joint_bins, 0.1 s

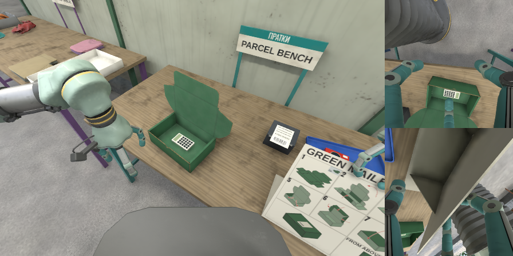R joints 122 84 -125 97 -106 128 4, 302 -460 250, -36 37 -86, -72 48 50, 80, tips 0 -88 144, 26 10 145, -26 10 146. L joints 86 49 -79 130 -121 113 133, 368 185 239, -5 -9 -99, 0 100 -9, 100, tips 0 58 147, 50 -29 147, -50 -28 147. Torso joints 428. Base. Head 0 48. Camera 104 -2 661, 67 0 -75, 0 -100 0

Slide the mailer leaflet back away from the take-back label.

131 126 128 124 125 135 123 142 128 128 128 128 128 128 128 128 128 128 128 128 128 128 128 128 179 128 128 128 128 128 128 128 128 128 128 128 128 128 128 128
